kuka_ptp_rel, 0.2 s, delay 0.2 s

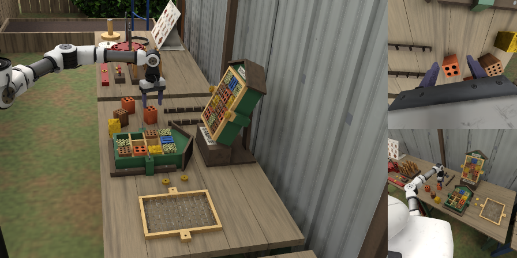R joints -34 94 94 65 84 88 65, 883 18 886, -1 0 -100, -100 9 1, 67. Torso joints 618. Base. Camera 37 -1408 1730, 53 68 -51, 81 -58 6

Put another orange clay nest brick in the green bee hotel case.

PTP_REL {A1 -0.07, A2 -0.37, A3 0.29, A4 -1.49, A5 0.31, A6 -0.28, A7 1.09}
